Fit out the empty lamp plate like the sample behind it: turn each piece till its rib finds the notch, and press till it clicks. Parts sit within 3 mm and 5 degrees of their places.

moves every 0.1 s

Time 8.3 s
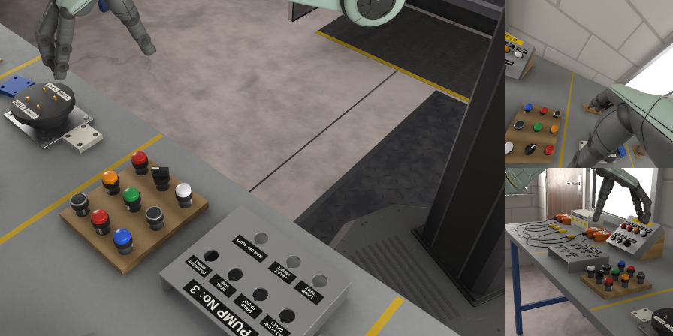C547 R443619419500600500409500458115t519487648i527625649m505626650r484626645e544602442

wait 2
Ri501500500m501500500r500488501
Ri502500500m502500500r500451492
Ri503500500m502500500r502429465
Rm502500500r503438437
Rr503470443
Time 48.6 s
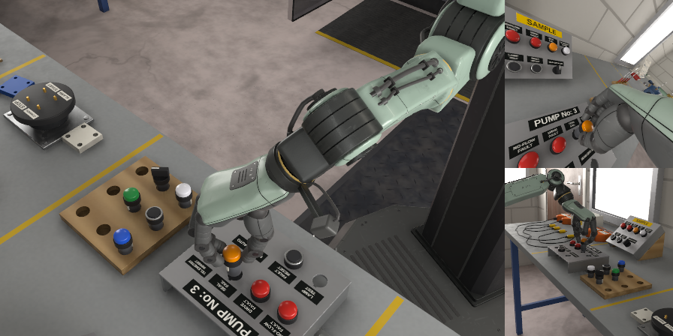C547 R493659357499600500400499510022t520537649i531577650m508577650r486550571e580614423

R499501500
hold
hold
hold
R502502501500499501500
R503506501500499502500
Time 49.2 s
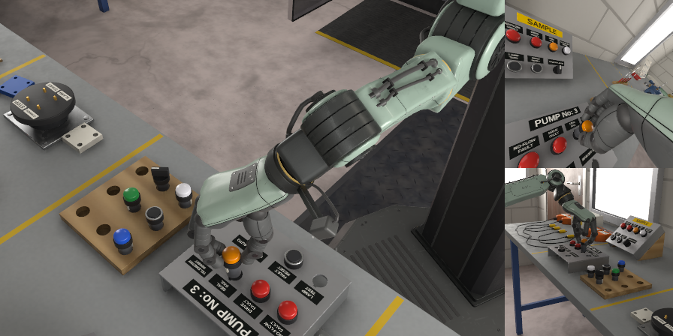C547 R493659357499600500400499509022t520537649i531577650m508577650r486550571e581614423

R503510500
R502513500
R501513500
R500512500
R500509500t501506499
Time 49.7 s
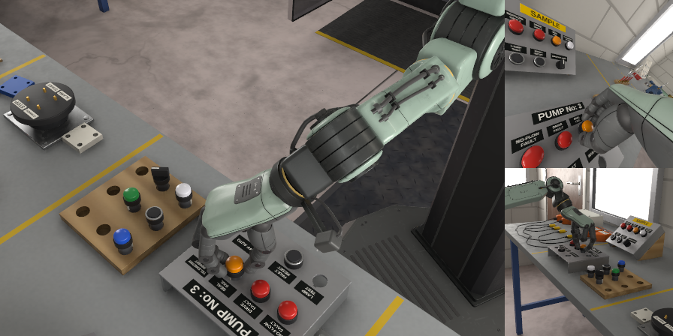C547 R494666357498600500400498509022t520537649i531577650m508577650r486550571e582615424

R501506500
R501503500
R500501500
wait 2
Rt500503499i500498499m500498499
Rt501500500i500499500m500499500
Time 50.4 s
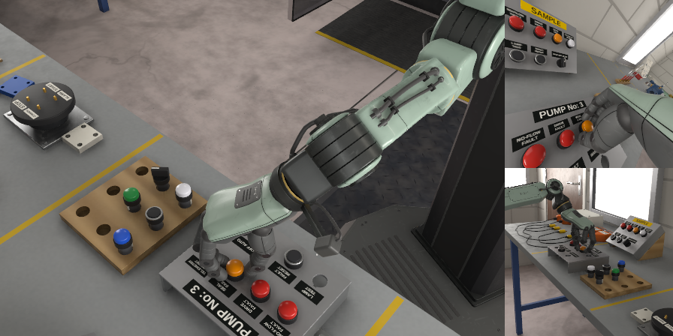C547 R494667357498600500400498509022t520537649i531577650m508577650r486550571e582615425

Rt500499500i500501500m500501500
Rt500499500
Rt500498500i500501500m500502500
Ri500501500
Rt500493500i500505500m500505500
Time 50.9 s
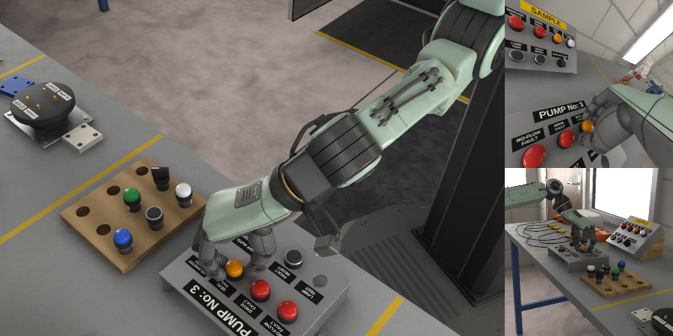C547 R494667357498600500400498509025t520535649i531579650m508579650r486550571e582615425

Rt500492500r500499504
Rt499492500i499503500m500502500r500499506
Rt499494500i499500500r500499506
R500497500r500499504
R500491500500500498500i500499500r500499503
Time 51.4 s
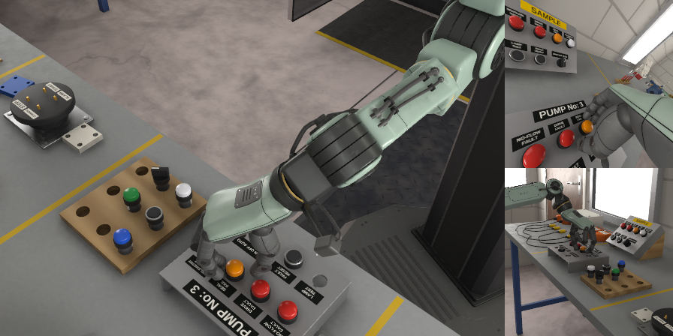C547 R494667357498600500400498509037t519527649i531583650m508582650r486549578e582615425

R497486500t500502500
R494484501500500499500t500503500
R490488501t500504500
R486494501
R484499501
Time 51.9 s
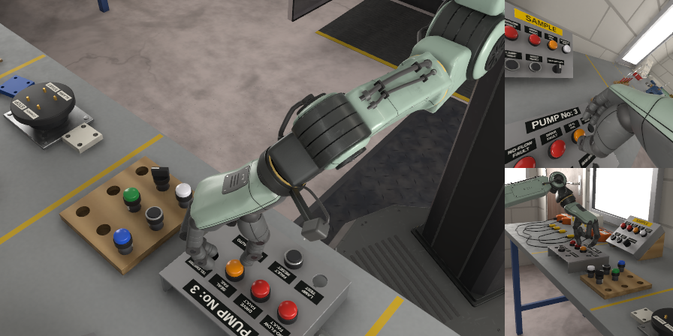C547 R490661358500600500400500509034t519530649i531582650m508582650r486548580e579613422

R486502502
R490505501
R496509500
R500512501
R501516501
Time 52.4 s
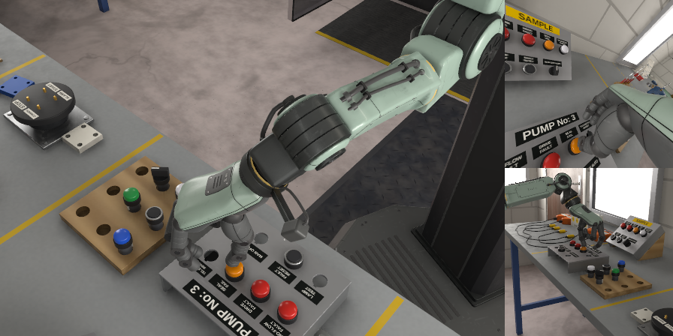C547 R486662358500600499400500509034t519529649i531582650m508582650r486548580e576612421

R500517501t501501500
R500517502
Rt503502501
hold
Rt504503501
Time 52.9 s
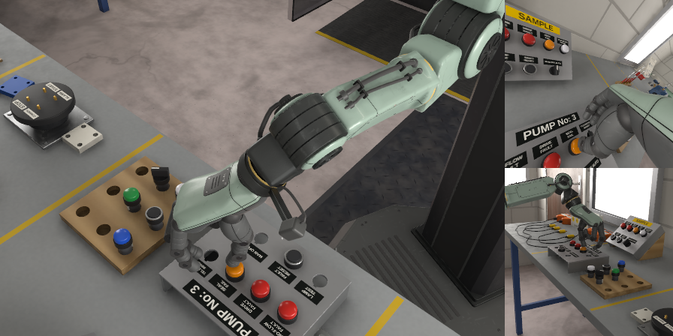C547 R486662358502600499400502508035t518529649i531582650m508582650r486548580e575612421

R501510502t504503500
R501498502t504503500
R495487510501500502500t503503500
R487479525t501501500
R482482538500499501500t499499500
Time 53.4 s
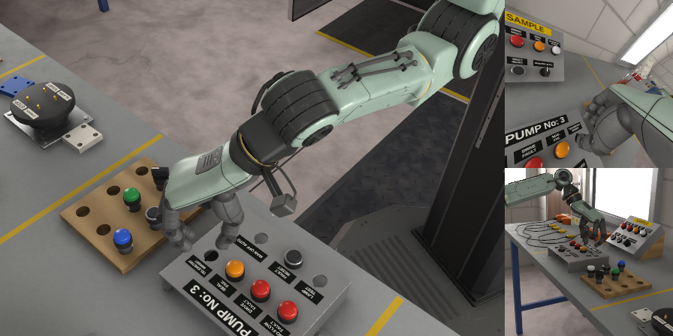C547 R482657365501600500400501508032t522532649i531582650m508582650r486548580e575613423

R479491544t498498500
R477498546500499500500
R476500545
R476500545501499501500
R477500545501498501500
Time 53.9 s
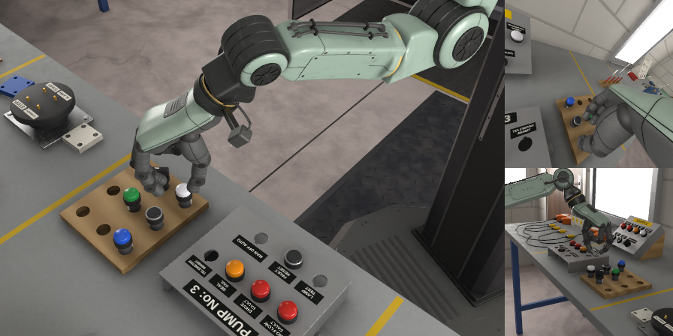C547 R469655390501600500400501506033t520530649i531582650m508582650r486548580e574614431

R478503545
R478506543
R482510534
R490515520500499500500
R496514509
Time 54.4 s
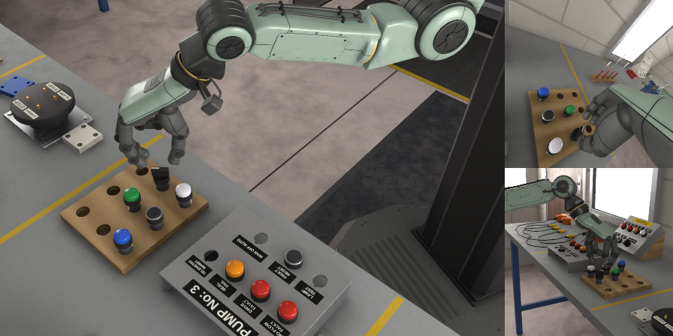C547 R460661407501600500400501504033t520530649i531582650m508582650r486548580e571614436

R499507503500500501500
hold
hold
R501506499
R501512499501500501500
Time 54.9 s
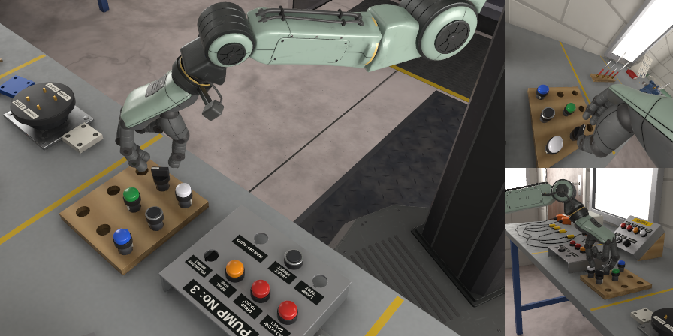C547 R460663408500600500400500504033t520530649i531582650m508582650r486548580e571614437

R501515499
R500513500
R501512501
R500510500
R500508500
